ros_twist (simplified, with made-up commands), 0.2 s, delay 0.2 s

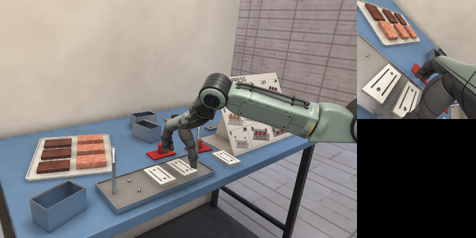R 500 31 72, -3 -12 -99, 95 -33 1, 100, tips 19 -3 149, 30 116 150, 8 116 150, -13 49 80. Base. Camera 136 674 448, 48 -81 -33, -85 -53 6

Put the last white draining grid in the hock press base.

twist: {linear: {x: 0.002, y: 0.001, z: 0.002}, angular: {x: 0.00, y: 0.00, z: 0.00}}
gripper: {position: 0.100}
thumb: {thumb_x: 0.000, thumb_y: 0.000, thumb_z: 0.000}
index: {index_x: 0.000, index_y: 0.000, index_z: 0.000}
middle: {middle_x: 0.000, middle_y: 0.000, middle_z: 0.000}
ring: {ring_x: 0.000, ring_y: 0.000, ring_z: 0.000}
cmd_vel: {linear: {x: -0.186, y: -0.002}, angular: {z: 0.09}}
